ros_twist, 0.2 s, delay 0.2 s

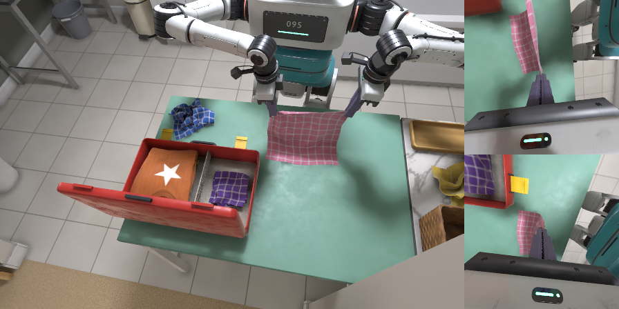R 378 -10 162, -6 12 -99, -99 -11 5, 2. L 349 224 188, -2 -14 -99, -99 -11 4, 2. Base. Camera 979 109 932, -46 -23 -86, -29 95 -9

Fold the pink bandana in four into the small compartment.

right_twist: {linear: {x: -0.060, y: -0.006, z: -0.048}, angular: {x: -0.03, y: 0.05, z: 0.00}}
right_gripper: {position: 0.003}
left_twist: {linear: {x: -0.065, y: -0.007, z: -0.048}, angular: {x: -0.01, y: 0.08, z: 0.00}}
left_gripper: {position: 0.000}
cmd_vel: {linear: {x: 0.000, y: 0.000}, angular: {z: 0.00}}
